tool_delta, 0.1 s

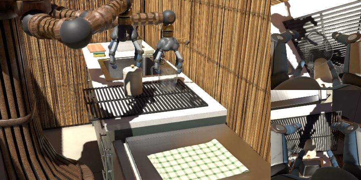R -56 412 1389, 0 100 0, -78 0 62, 139, tips 0 -79 179, 79 0 179, 0 79 179, -79 0 179. L 172 527 1631, 0 100 0, 71 -1 -70, 146, tips 0 83 179, 87 0 179, 0 -82 179, -82 0 179. Camera 841, -1 38 93, 100 2 0

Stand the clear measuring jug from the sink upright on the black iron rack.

R500500500500500500501t500500500i500500500m500500500r500500500 L498496462500500500508t500504500i502500500m500495500r495500500
